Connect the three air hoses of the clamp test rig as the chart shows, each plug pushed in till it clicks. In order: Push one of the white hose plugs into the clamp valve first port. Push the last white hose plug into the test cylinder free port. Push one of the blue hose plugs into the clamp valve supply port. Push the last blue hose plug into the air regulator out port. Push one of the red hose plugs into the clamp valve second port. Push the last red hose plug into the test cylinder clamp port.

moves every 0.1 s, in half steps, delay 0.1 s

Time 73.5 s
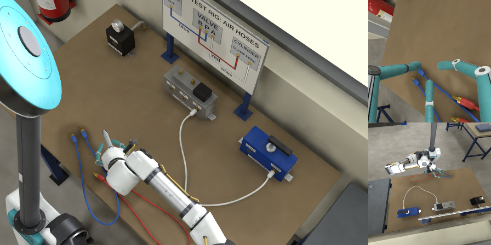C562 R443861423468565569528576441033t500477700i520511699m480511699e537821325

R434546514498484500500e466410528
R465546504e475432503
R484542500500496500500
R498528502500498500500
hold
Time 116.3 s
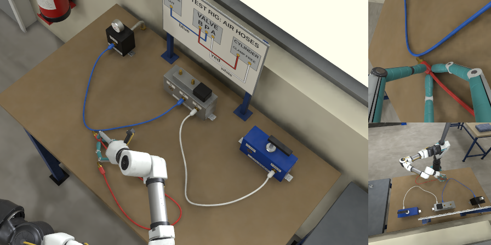C562 R440882431451565557542576450010t500486700i509504699m490504699e492843302

R496510500t500507498i494498498m506499498
Rt500511497i491498497m509498497
R496508500
hold
R496508500498498498500
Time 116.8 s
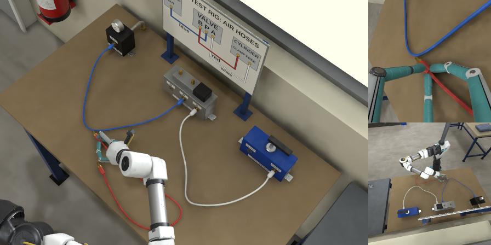C562 R440883431451565558542576450009t500485700i508502699m491502699e492844302

hold
hold
hold
hold
R496504500
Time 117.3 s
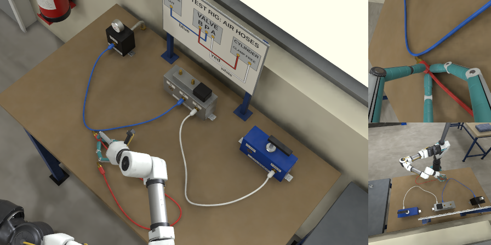C562 R440883431450565557543576451009t500485700i508502699m491502699e492844302

R496500498
R503494492
R508486485
R517474476
R519462474500502500500
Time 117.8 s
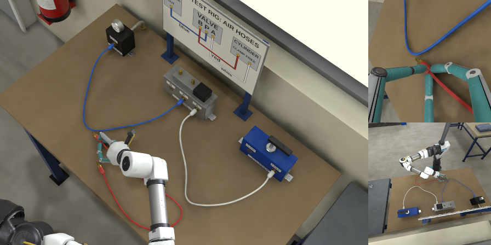C562 R441882430450566557543575450008t500489699i508504700m491504699e492844302

R520448482500508500500
R519438494502516502500m509496497
R523438511504532502500i492496497
R528442522506546503500
R533450530508558503500t500502500i493497497m507497497
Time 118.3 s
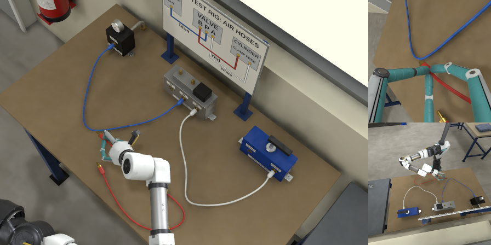C562 R448870429459564565534577446004t500493698i508503699m491504699e490844297

R534452534510564503500
R536454539512566503500
R535456541512568501500t500503499i491496497m509496497
R535460541512568501500
R537466543512570499500
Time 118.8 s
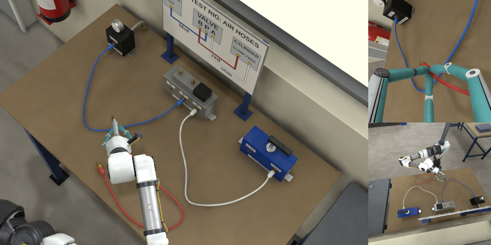C562 R458862438492559581506581442004t500493698i507503699m491504699e491842299

R537480543512570499500t500504499
R537492545512570497500
R537504547513570496500
R537512547513570496500
R536516549511570495500
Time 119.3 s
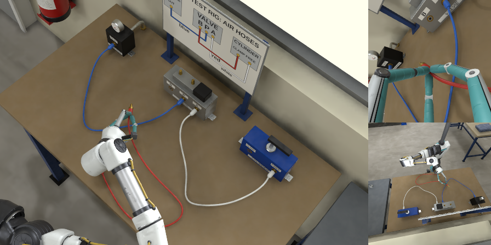C562 R468860446528553580483585450003t500494698i507503699m491504699e494834312

R536518549511570493500
R536522551509568493500
R536524551509562493500e465408655
R536530549507550493500e462418626
R541528545505536493500e467442589
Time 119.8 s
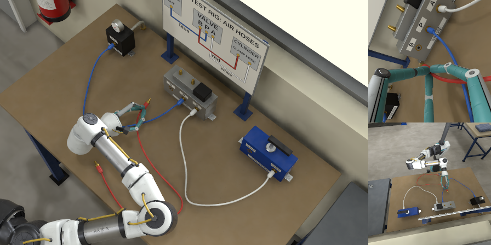C562 R479865457565545561467589469003t500494698i507503699m491504699e492818349

R541534541
R539536541500510498500m510496496
R530530532t500502499i492497497m508497497
R519522525
R510512513
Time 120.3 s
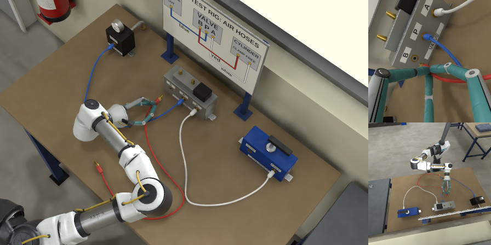C562 R487871464572544554465590473003t500494698i507503699m491504699e489817357

R503502506500500500500
Rt500502500
hold
hold
hold
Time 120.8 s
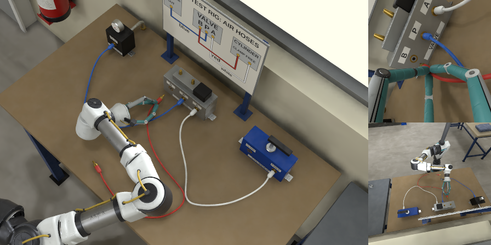C562 R488872465572544554465590473003t500494698i507503699m491504699e490818358

hold
hold
hold
R498496504502502498500
R501494508504506497500
R506494515505508493500
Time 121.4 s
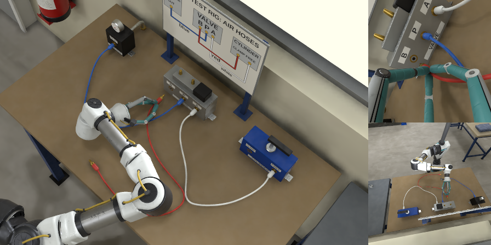C562 R488872465572544554465590473003t500494698i507503699m491504699e490818358

R509494521507510491500
R513494522
R514494520
R514496518
R514496518
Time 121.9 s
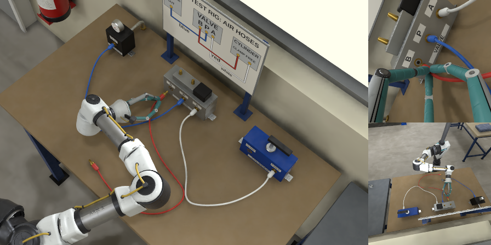C562 R491871469576539552468592478003t500494698i507503699m491504699e488819363

R510498515500500498500
R507496511
hold
R500496502
hold
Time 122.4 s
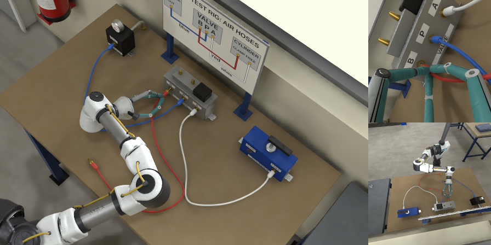C562 R493871472577538552469593478003t500494698i507503699m491504699e488819364

hold
hold
hold
hold
hold
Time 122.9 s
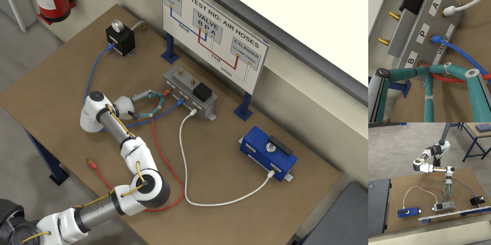C562 R493871472577538552469593478003t500494698i507503699m491504699e488819364

R500498502502500498500
R503498504502498496500t500504499i491496497m510495497
R505500507507494491500e507506491
R507502505510490485500
R509502505514486482500i490496496m510495496
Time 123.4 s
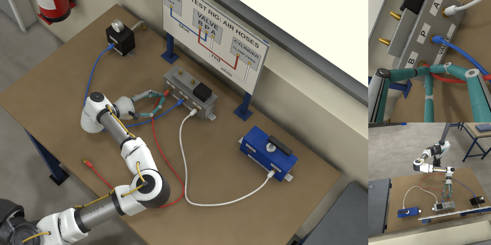C562 R494871473576535554472594480002t500495698i507503699m491504700e488820364

R511504507514486482500
R513502512512490485500
R513500512
R514496516
R518498518
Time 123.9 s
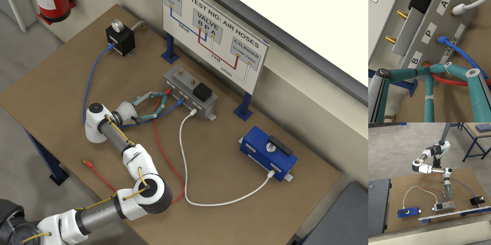C562 R495872474575523562482597485002t500495698i508503699m492504699e490822361

R520498521
R522498521
R516498516
hold
hold
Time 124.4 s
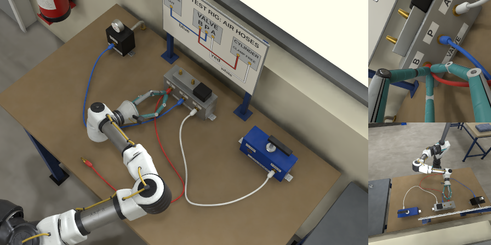C562 R496872476575523562482597485003t500496698i509503698m492505699e490823362

hold
hold
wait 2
R515498512t500501500i490496498m507495498
R513498510t500493501i498501500m500499500
R509498507t500484502i507506501m491504501e500496500
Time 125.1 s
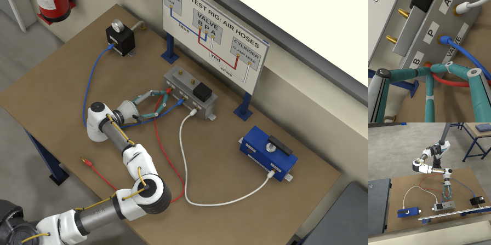C562 R496872476575523562482597485003t500496698i509504698m492505699e490823362

R504498502t500483502i510508501m488506501
R491496493500500500500i509508501m490507501
R480488483498498502500m495503500
R478472481493494507500i501501500m499501500
R481456477488490513500
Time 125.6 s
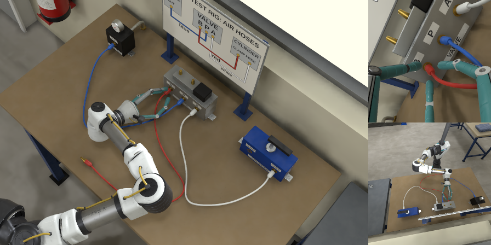C562 R496871475574525562481597484034t500477700i521512700m479512700e490821360

R479436473481484520500
R478424469477478523500m501499500
R471426458475468523500e511478393
R463438443477460521500
R453460424482450516500
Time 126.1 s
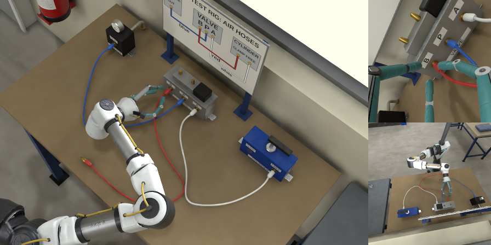C562 R490859468558544568472590466033t500477700i520512700m480511700e492816342

R445480409487442510500
R440494400489436507500
R436498395491432505500
R434500395492432503500
R436500395492432503500
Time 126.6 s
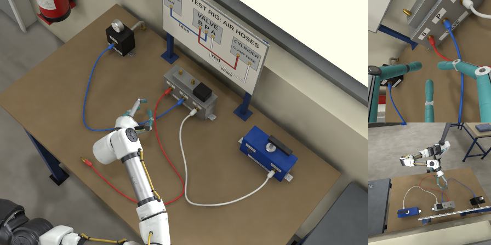C562 R476858449523554581486584448033t500477700i520512700m480511700e493833309

R436500397492432501500
R436500399492430501500
R436500399492430501500
R436500401492430501500
R436502401492430499500e472548452
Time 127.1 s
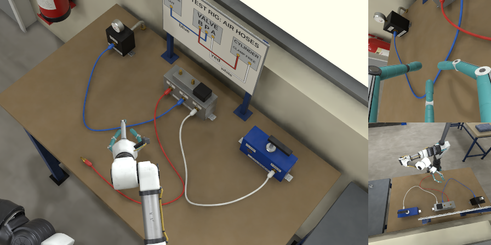C562 R461859429484559579512581443033t500477700i520512700m480511700e487848289

R435504403490430497500e480540467
R433504403490430497500
R433504405490432497500
R437512410492436497500
R445520421493444495500
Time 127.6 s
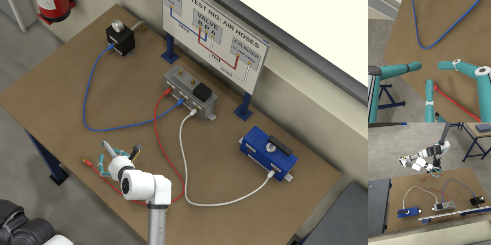C562 R446860408452563560540577451033t500477700i520512700m480511700e484854284

R457536440494458497500
R470546462496472498500
R482548480
R491540491
R495526495
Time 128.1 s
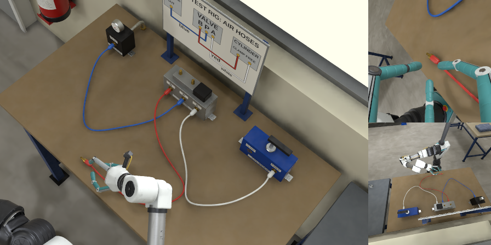C562 R440869399442565549550576458033t500477700i520512700m480511700e482856282

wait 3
R498498500
hold
hold
R493502507500498500500t500504500i497498500m503499500
R488508515t500504499i496497499m504498499
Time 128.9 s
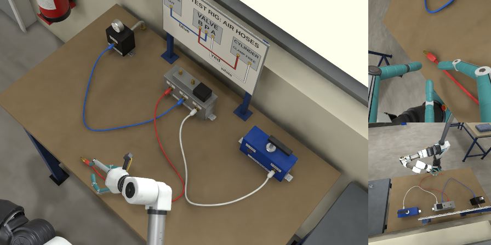C562 R440871399442565548550576458033t500477700i520512700m480511700e482856281

R481516526498496500500t500508497i491494497m509495497
R476524533498494500500t500502500i499499500m501499500
R474530535500494498500t500498501
R476534531
R481532522
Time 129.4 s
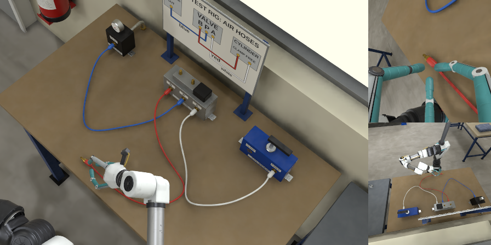C562 R436875405440566546552575459024t500482699i516509699m484509699e485852286

R486528512t500503500i498499500m502499500
R489522507500500500500t500505500i496498500m504498500
R492518503t500505500i496498500
R496514501t500505500i496498500m504498500
R496512500t500505500i496498500m504498500
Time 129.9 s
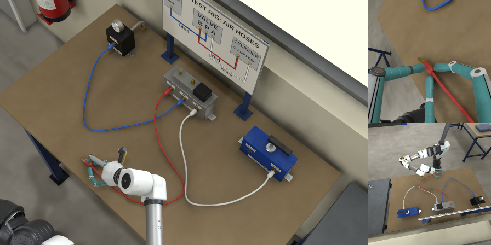C562 R434881407440566545552575460015t500486699i512507699m488507699e486851287

R498510498t500505500i496498500m504498500
R498510498t500500499i496498500m504498500
R498512500t500500499i496498500m504498500
Rt500503499i499500500m501501500
Rt500509498i494499498m506499498
